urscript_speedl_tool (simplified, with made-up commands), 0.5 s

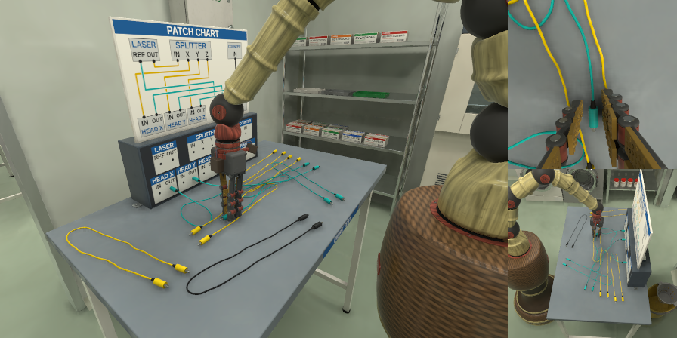R -75 394 615, -3 100 -4, 69 -1 -72, 25. Base. Camera 418, -1 40 92, 100 2 0

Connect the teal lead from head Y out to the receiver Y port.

speedl(in_tool([0.001, 0.001, 0.001, 0.00, 0.00, 0.01]), a=5)
rq_move(255)
set_base([0.000, 0.000, 0.000])
